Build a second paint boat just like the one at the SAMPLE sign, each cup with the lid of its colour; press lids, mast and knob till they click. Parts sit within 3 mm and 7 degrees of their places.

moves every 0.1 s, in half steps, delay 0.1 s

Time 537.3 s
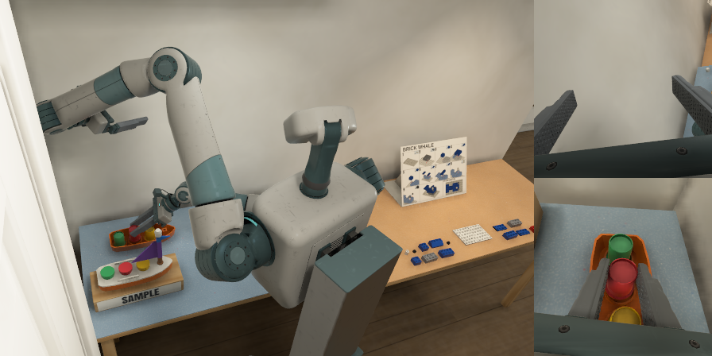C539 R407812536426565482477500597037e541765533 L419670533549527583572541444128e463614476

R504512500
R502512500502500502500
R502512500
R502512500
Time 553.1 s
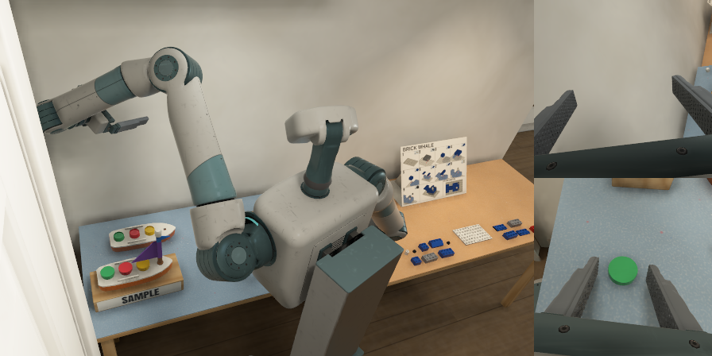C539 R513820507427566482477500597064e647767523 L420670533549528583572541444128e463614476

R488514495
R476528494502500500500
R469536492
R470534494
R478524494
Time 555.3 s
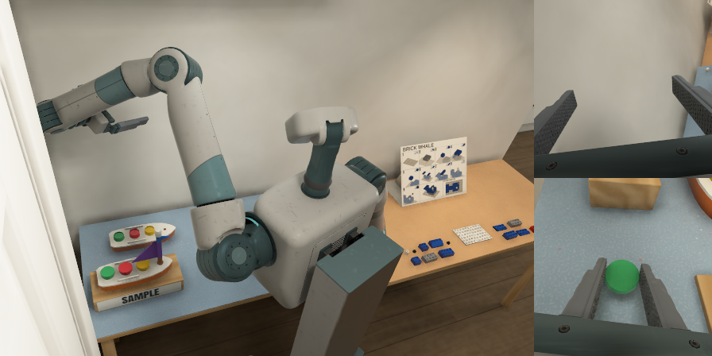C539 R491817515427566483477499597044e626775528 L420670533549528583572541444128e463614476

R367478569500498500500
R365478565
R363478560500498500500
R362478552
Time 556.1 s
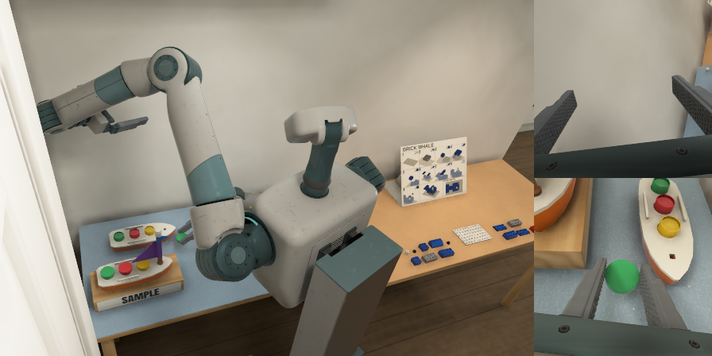C539 R448811532427566481475500597044e582775540 L419670533549528583572541444128e463614476

R351476509
R352478497
R352478491502500500500
R353478487
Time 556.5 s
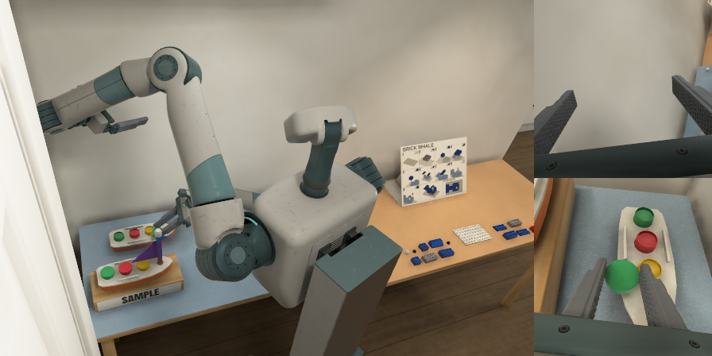C539 R424808533428566479473501596044e558770539 L419670533549528583572541444128e463614476

R353478487502500502500
R359486488
R373496487
R404512491502500500500
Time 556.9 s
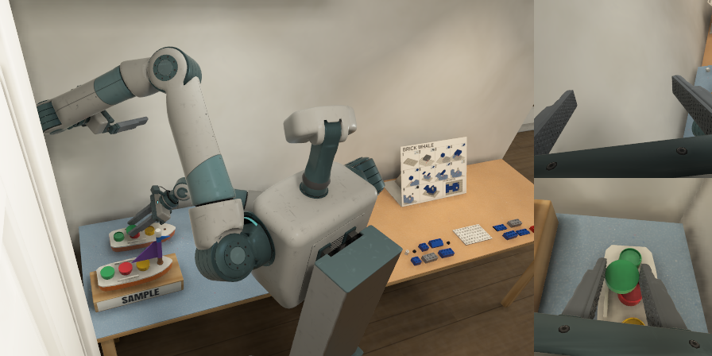C539 R401806531427565479473501596044e535760534 L419670533549527583572541444128e463614476

R440524496
R472524500
R492516501
hold
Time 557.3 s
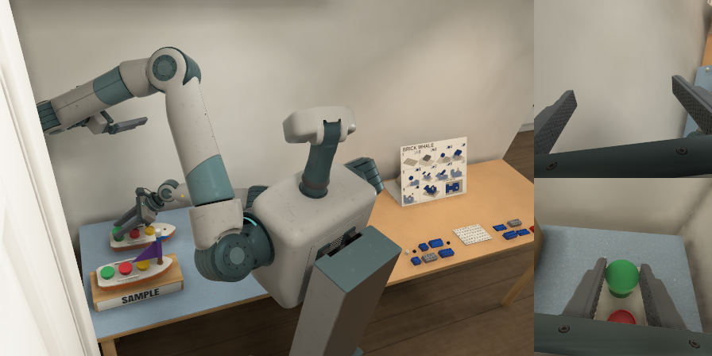C539 R393809530427566479473500596044e526756530 L419670533549527583572541444128e463614476

hold
hold
hold
hold
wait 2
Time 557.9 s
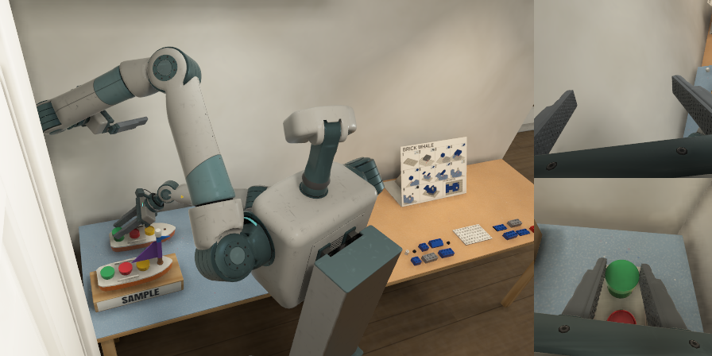C539 R393810530427566480473500596044e526756530 L419670533549527583572541444128e463614476

R506496500
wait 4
R504498498
R504504498
R504508498
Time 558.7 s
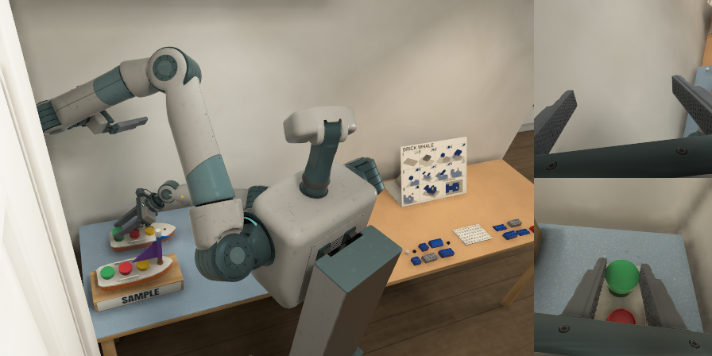C539 R393810530427566480473500596044e527756530 L419670533549527583572541444128e463614476

R504512500
R502512500
R502512500
R502512498
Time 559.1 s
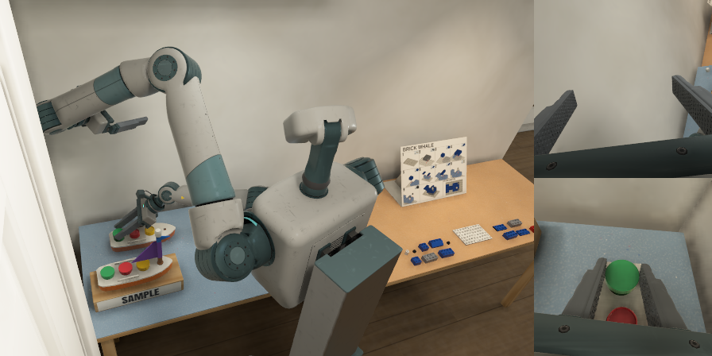C539 R394812530427566479473500596044e526756530 L419670533549527583572541444128e463614476

R504512498
R506516498
R506522498
R506524498
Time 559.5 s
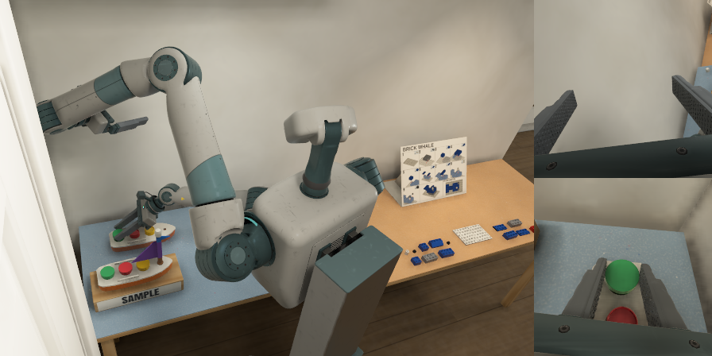C539 R394813531427565480473499596044e526756529 L420670533549527583572541444128e463614476

R504518498
R506520498
R508526499
R508530499
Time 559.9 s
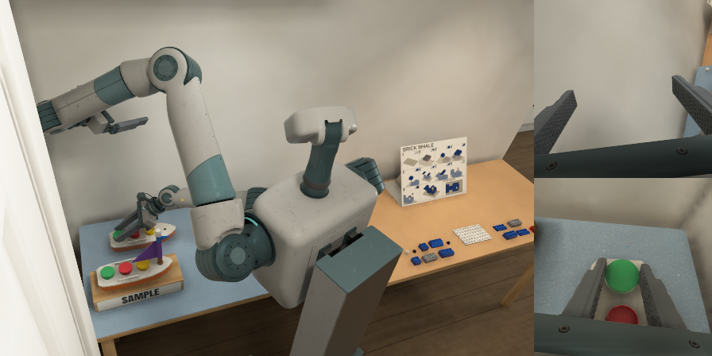C539 R393814531426564480473500596044e526756529 L420670533549527583572541444128e463614476

R508532499
R510532497
R502500500500500498500
R502500500500500496500
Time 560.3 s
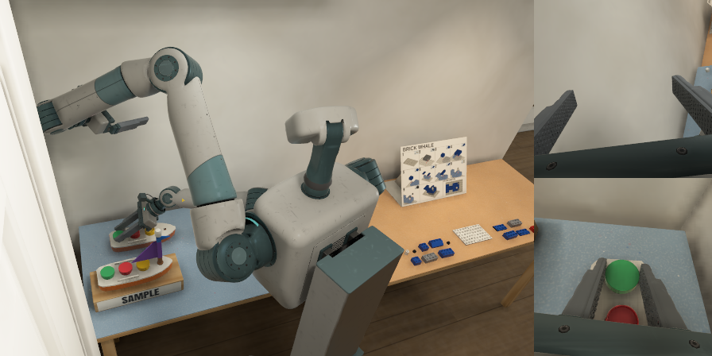C539 R393815531425563479473499596044e526756528 L420670533549527583572541444128e463614476

hold
hold
R504500498
hold
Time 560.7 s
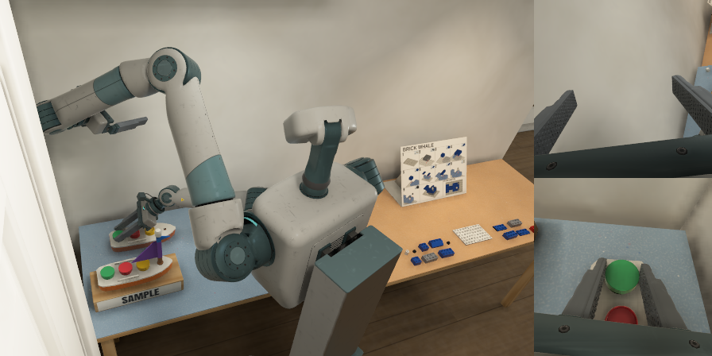C539 R393814531426564479473500596044e526756529 L419670533549527583572541444128e463614476

R504496498500500500500
hold
hold
hold
R502496498500500500510
